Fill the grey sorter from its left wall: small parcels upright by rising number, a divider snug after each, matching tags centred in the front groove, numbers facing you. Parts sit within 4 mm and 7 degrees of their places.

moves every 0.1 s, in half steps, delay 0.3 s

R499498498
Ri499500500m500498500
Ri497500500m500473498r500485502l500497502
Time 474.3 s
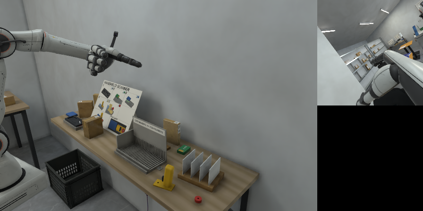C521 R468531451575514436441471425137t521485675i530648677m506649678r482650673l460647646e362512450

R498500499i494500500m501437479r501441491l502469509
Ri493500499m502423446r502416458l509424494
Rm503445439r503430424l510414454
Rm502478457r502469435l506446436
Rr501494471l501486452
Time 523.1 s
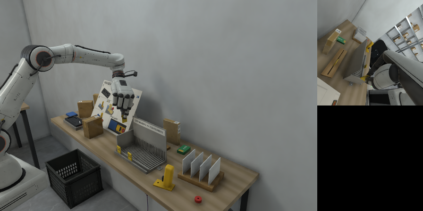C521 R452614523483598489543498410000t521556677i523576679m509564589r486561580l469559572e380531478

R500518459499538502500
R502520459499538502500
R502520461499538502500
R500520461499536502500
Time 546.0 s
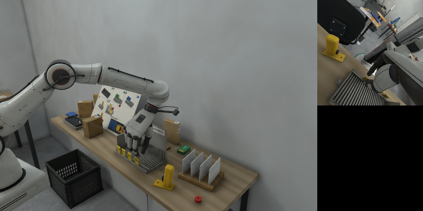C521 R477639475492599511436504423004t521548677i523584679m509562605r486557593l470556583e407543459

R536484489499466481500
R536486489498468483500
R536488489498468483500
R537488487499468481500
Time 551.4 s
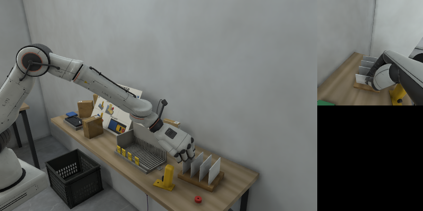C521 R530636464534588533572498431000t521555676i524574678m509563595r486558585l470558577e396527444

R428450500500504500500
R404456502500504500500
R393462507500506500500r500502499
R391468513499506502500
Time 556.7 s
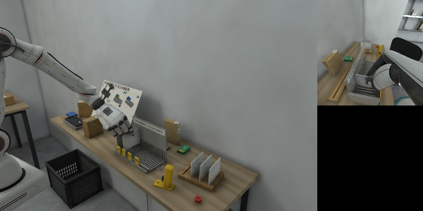C521 R461630507542586528559498419000t522555676i524574678m509564589r486561580l469559572e360512453

R502508501
R500508500497500503500
R500510500
R500508500
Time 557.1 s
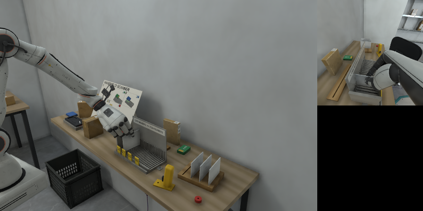C521 R461632508541587527558497419000t522555676i524574678m509564589r486561580l469559572e361513455

R501508498
R499508498
R499508498502500499500
R499508498
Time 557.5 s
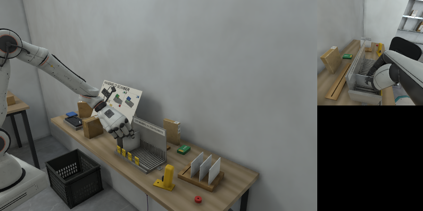C521 R461635508540588525558497419000t522555676i524574678m509564589r486561580l469559572e363514456

R499506498
hold
R498502499
hold
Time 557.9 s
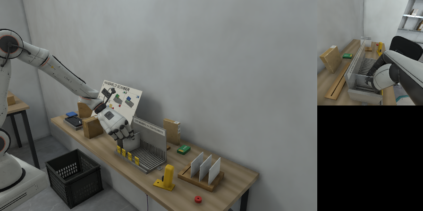C521 R461636508540588526558498419000t522555676i524574678m509564589r486561580l469559572e363514457

hold
Rt501506498i501494498
R501500498t500499500i500499500
R501498498i500501500
Rt500499500i500502500
R498498499t500498500i500502500
Rt500497500i499503500
Rt500494500i498508500m500499506r500497504l501498504
Rt500496500r500496505l500498504
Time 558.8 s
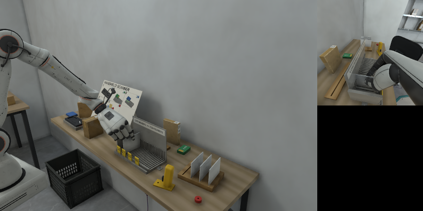C521 R461637508540588526558498419000t522553676i524576679m509564589r486561580l469559572e363514457

Rt500499500i499505500m500499511r500497509l501497508
Rr500500506
Rm500502505r500500504l500500504
Rm500500503r500500503l500500502
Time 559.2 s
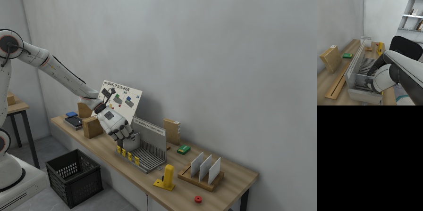C521 R461637508540588526558498419004t521548676i522583679m509563595r486558584l469557576e363514457

R501490498m500500503r500500503l500500503
R501478498m500499504r500500503
R509466488500498500500r500500503l501500502
R528460470t500499500
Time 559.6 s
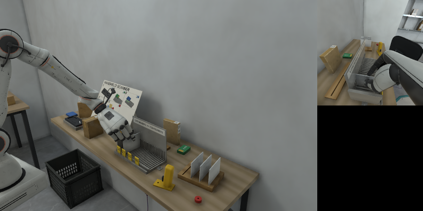C521 R461636508540588526558498419003t522549676i522584679m509563602r486557590l469556582e363514457

R552462450500496500500
R571470436500494500500
R581480426500494500500
R584488425500494500500
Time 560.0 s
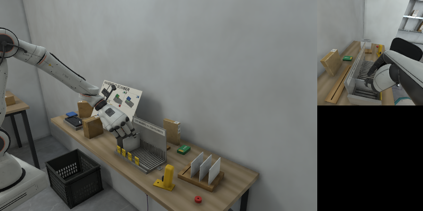C521 R466629504540588527559498419003t522549676i522584679m509562605r486557594l470556584e361512451

R583492427499494498500
R585492429499496498500
R588492432499496498500
R592492433499496498500
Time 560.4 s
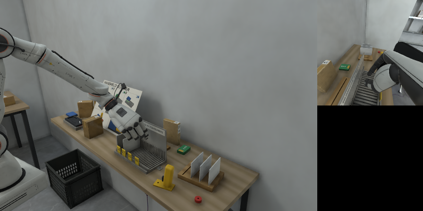C521 R483626489537588529564498423004t521548676i522584679m509562606r486557594l470556584e365512446

R593492438501494498500
R596494440501494498500
R598498443499496498500
R597504445499496498500
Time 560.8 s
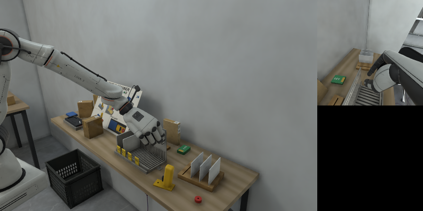C521 R500625477536588530567498425004t521548676i522584679m509562606r486557594l470556584e372514445

R591510452499496496500
R583514458499496496500
R566512468499496498500
R545508479
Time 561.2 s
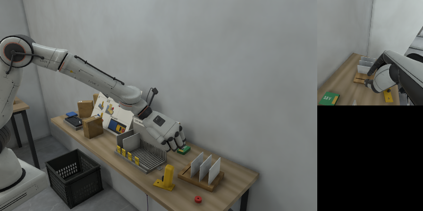C521 R524625463534589532571498429004t522548676i522584679m509562606r486557594l470556584e389522442

R525504490
R509500498
hold
R498496499501500498500
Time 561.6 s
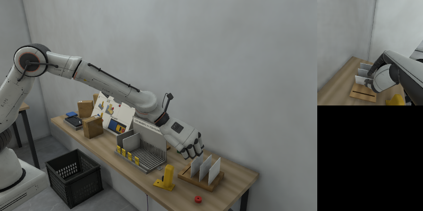C521 R537628457533589532573498431004t522548676i522584679m509562606r486557594l470556584e397528441

hold
hold
hold
hold
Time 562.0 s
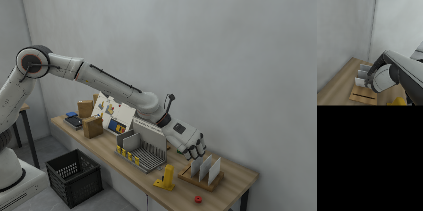C521 R538628457534588532573497431004t522548676i522584679m509562606r486557594l470556584e397528441

hold
hold
R496496501
hold
R496496501
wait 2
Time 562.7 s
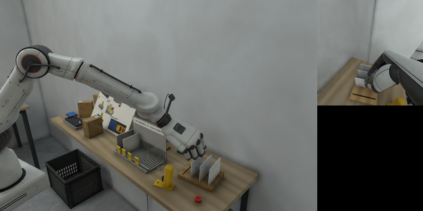C521 R537628457534588532572497431004t522548676i522584679m509562606r486557594l470556584e397528441

R499506502
R501514504
R500526506
R499530504
R498528501
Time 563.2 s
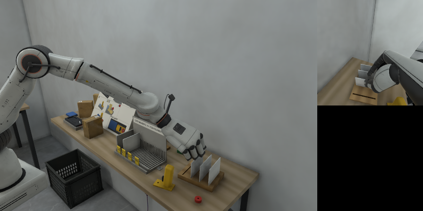C521 R538630457534588532572497431004t522548676i522584679m509562606r486557594l470556584e398529441

R498516501501500498500
R496508501
hold
hold
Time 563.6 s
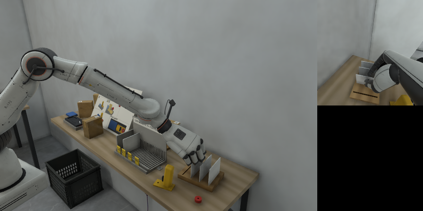C521 R538636458534588532573497431004t522548676i522584679m509562606r486557594l470556584e400531442

R498496499t500502500i501496499
Rt500504500i501494500
Rt500504500
Rt499504500i500495500
Rt500504500i501494500
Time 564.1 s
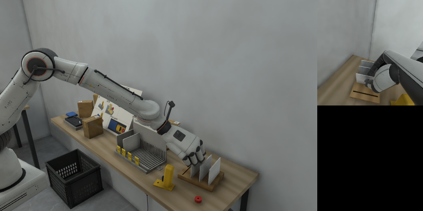C521 R538636458534588532572497431002t522549676i523582678m509562606r486557594l470556584e400531442

Rt500504500
Rt500501500i500498499
Rt501504499i501494498m500500499r500500499
Rt501509497i501491497m500499495r500500496l500500497
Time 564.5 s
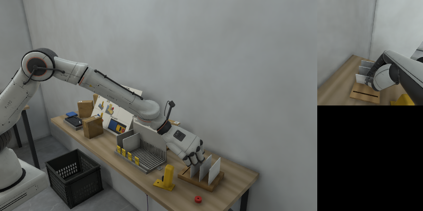C521 R538636458534588532572497431000t521554677i523576679m509562606r486557594l470556584e400531442

Rt502515495i502490496l501500496
Ri501492497m500500495r500500496l501501496
R498496499t501514496m500500495r500500496l501501496
R498484499r500500496
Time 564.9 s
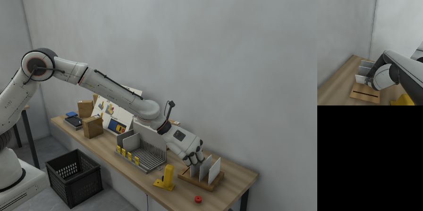C521 R538636458534588532572497431000t521552677i524572678m509562602r486557591l470556583e400531442

R496472501m500500496r500501496l500501497
R482458504500502500500m500500496r500501496l500501497
R465448507
R443440512500502500500t502514495m500500496r499501496l500501497
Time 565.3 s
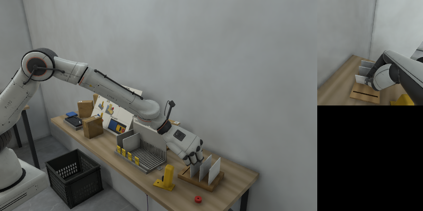C521 R538636458534588532572497431000t521552677i524571678m509562597r486557587l470557578e400530442

R424440513500504500500
R413440515502506501500m500501497r499501497l500501497
R408442513502504501500
R406448513500504500500i501494498m500502498r500502498
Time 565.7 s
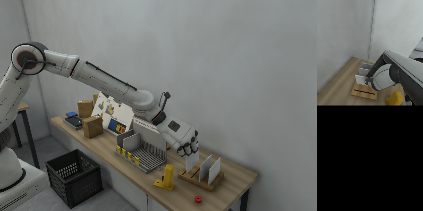C521 R529624460535588532571497430000t521552677i524571678m509562592r486559582l470558574e387521442

R404454520499504502500
R401466530501504502500
R403480539501504502500
R406496550501504502500
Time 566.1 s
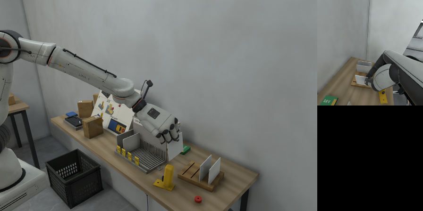C521 R513613462538587531568496427000t521552677i524571678m509563590r486559580l469559572e373514440

R412508560501504502500
R419520566499504502500
R425528571501504502500
R432534577501504502500
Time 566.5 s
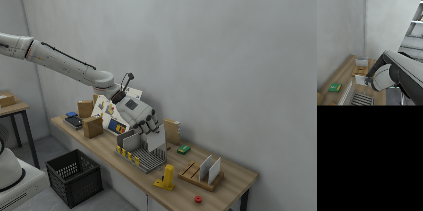C521 R492608470540587530565496424000t521552677i524571678m509564589r486560579l469559572e356510438

R440538577501504502500
R448540573
R459534562501502502500
R472526544
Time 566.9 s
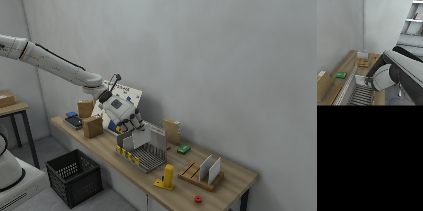C521 R474614487542586528561496421000t521552677i524571678m509564589r486560579l469559572e353509441

R482516528501500502500
R493508513
R497502503
hold
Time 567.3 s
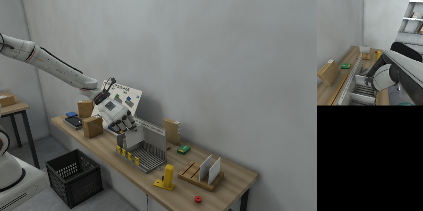C521 R466621499542587527560497420000t521552677i524571678m509564589r486560579l469559572e356510446

Rt503515496i501494498
hold
hold
hold
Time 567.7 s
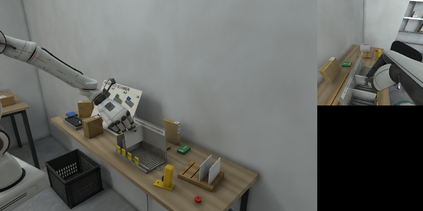C521 R466621500541587528560497420000t521552677i524571678m509564589r486560579l469559572e356510446

hold
hold
hold
R501500498
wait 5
R500500500501500502500
R500500500503500503500
R501500498505500503500
R501500498505500503500t503515495i501494498
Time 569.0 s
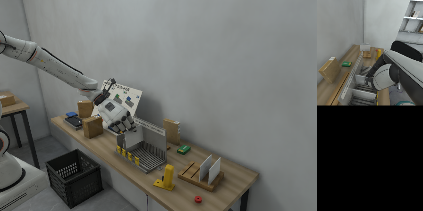C521 R466621500541587528560498420000t522553677i524571678m509564589r486560579l469559572e356510446

R501500498503500503500
R498500499503500503500
R498502499
R501504498
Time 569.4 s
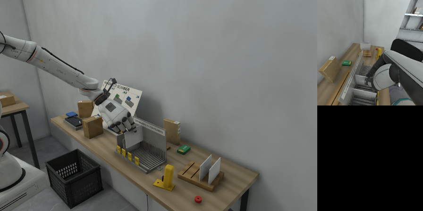C521 R466622500538587531560502420000t522553677i524572678m509564589r486560579l469559572e356510445

R500508500
R501510502
R501510502
R502508501
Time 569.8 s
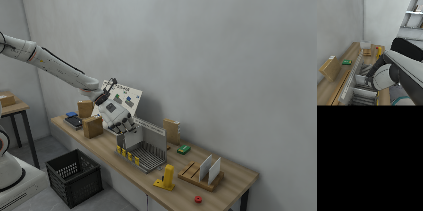C521 R466623501538587532560504420000t522553677i524572678m509564589r486560579l469559572e356510445

R502508499
R502508499
R502508499
R501510498
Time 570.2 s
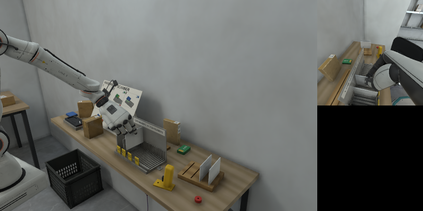C521 R466625501537587532560504420000t522553677i524572678m509564589r486560579l469559572e358511447

R501510498
R502510499
R502508499
R501508498
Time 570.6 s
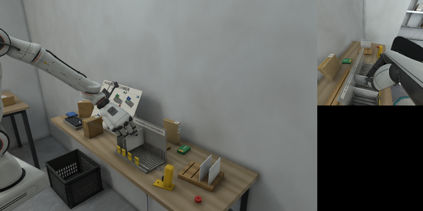C521 R467628501537587532560504420000t522553677i524572678m509564589r486560579l469559572e359511448

R501508498
R499510502498500501500
R501510504
R501508502
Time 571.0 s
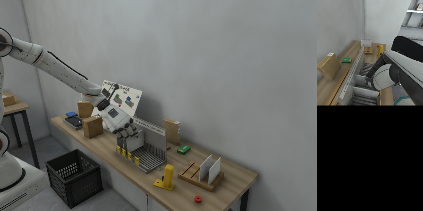C521 R467630501537587532560504420000t522553677i524572678m509564589r486560579l469559572e360512449

R500508500499500502500
R500508500497500503500
R500508500
R500508500
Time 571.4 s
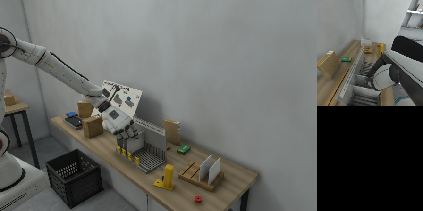C521 R468632502537588531560503420000t522553677i524572678m509564589r486560579l469559572e362512451

R500508500
R498508499
R498508499
R499510498
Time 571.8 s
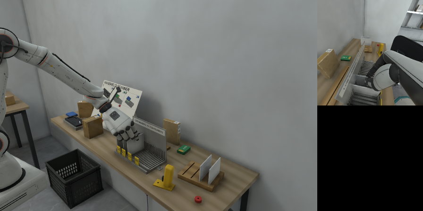C521 R468634502535589530560503420000t522553677i524572678m509564589r486560579l469559572e363513452

R499508498
hold
R500498500
hold
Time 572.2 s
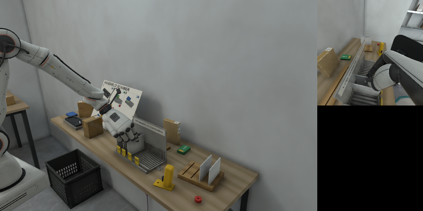C521 R468636502535589530560503420000t522553677i524572678m509564589r486560579l469559572e364513453

hold
hold
hold
hold
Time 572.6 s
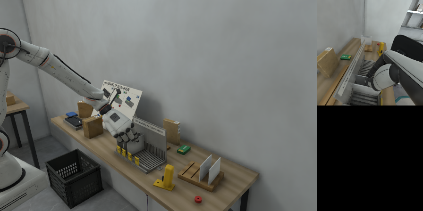C521 R468636502535589530560503420000t522553677i524572678m509564589r486560579l469559572e364513453

Rt501509497i500496499
R499498498t500502500i500499500
R499496498t500499500i500501500
Rt500498500i500501500
Rt501498500i500502501
Rt500499499i499504501
Rt500494499i498513501m500499505r500499502l501498503
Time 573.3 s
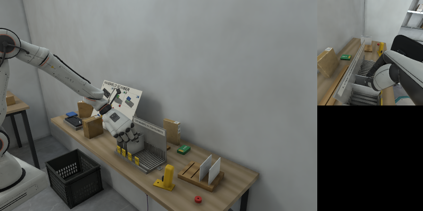C521 R468636502535589530560503420000t521550677i524572678m509564589r486560579l469559572e364513452

Rt500494500i498512500m500498510r500499505l500498504
Rt500497500i499509499m500498511r500496507l501497508
Rt500501500i500503499m500500506r500498509
Rm500500503r500500506
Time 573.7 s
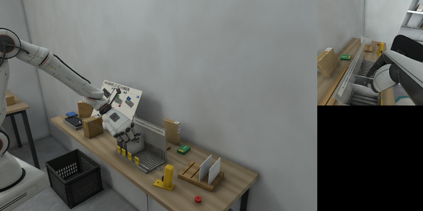C521 R468636502535589530560503420006t521546676i522582679m509563594r486559582l469557574e364513452

R500496500m500500503r500501505l500500502
R500484500t500502500m500499505r500500503l500500503
R501472496t500502500m499500503r500500503
R518462480502498499500m499500502r500499502l501500503
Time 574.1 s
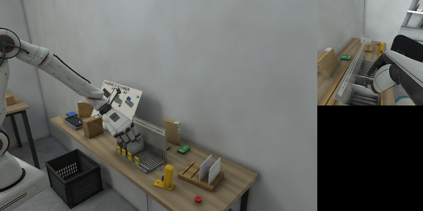C521 R468636502535589530560503420006t521546676i523584678m509562601r486558590l470556581e364513452

R541460463
R564468446500496500500m500500501
R576476437498496499500
R584486431499496498500
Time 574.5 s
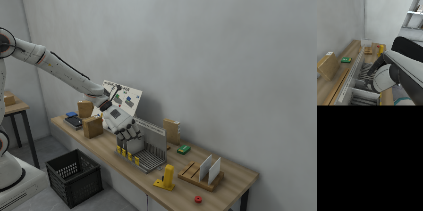C521 R472629498536588531561503421004t521548676i523584678m508562605r486557594l470555584e362512448

R586490432499496496500
R588494432499496496500
R587494436497496497500
R590494435497496497500
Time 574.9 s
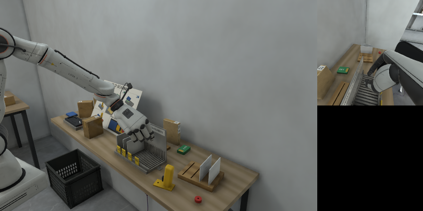C521 R490625484534588532564503423004t521548676i523585678m509562606r486557594l470555585e367513446

R590494439499496496500
R592492439499496496500
R591492443499496496500
R593496444499498496500
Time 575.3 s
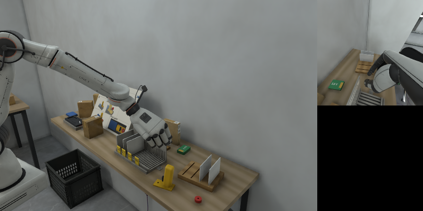C521 R510625471534589532567501426004t521548676i523585678m509562606r486557594l470555585e378517444

R594500442497498495500
R593504444497496495500
R591508445499496496500
R584514450499496496500
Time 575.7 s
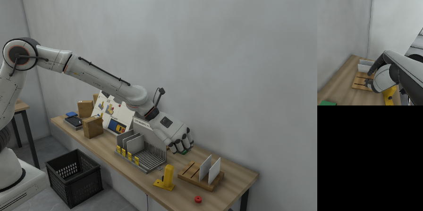C521 R530624458533588533570500428004t521548676i523585678m509562606r486557594l470555585e391524441

R571514457
R552510468499500496500
R532506481499500496500
R515502491
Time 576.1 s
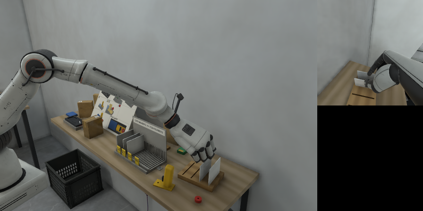C521 R547627449533588533572499431004t521548676i523585678m509562606r486557594l470555585e402531438

hold
hold
hold
hold
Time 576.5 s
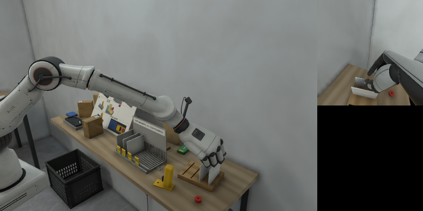C521 R553629445534588533573498431004t521548676i523585678m509562606r486557594l470555585e408537437

hold
hold
hold
hold
R496496501
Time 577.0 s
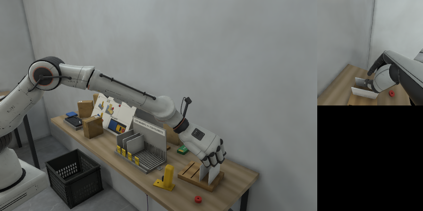C521 R553629445534588533572498431004t521548676i523585678m509562606r486557594l470555585e408537437

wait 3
R499506502
R501514504
R501524504
R499528504
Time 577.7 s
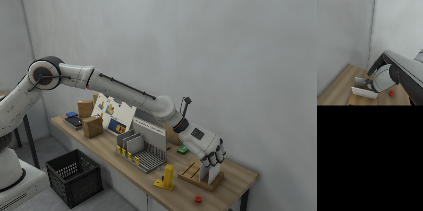C521 R553628445534588533572497431004t521548676i523585678m509562606r486557594l470555585e408537437

R498526501
R498518499
hold
hold
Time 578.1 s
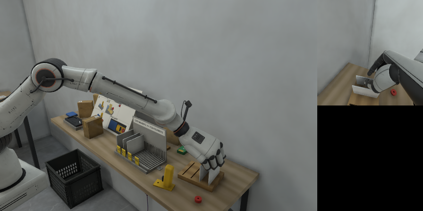C521 R554634446534588533572498431004t521548676i523585678m509562606r486557594l470555585e410540437

hold
Rt500502500i500499500
Rt500504500i500497500
hold
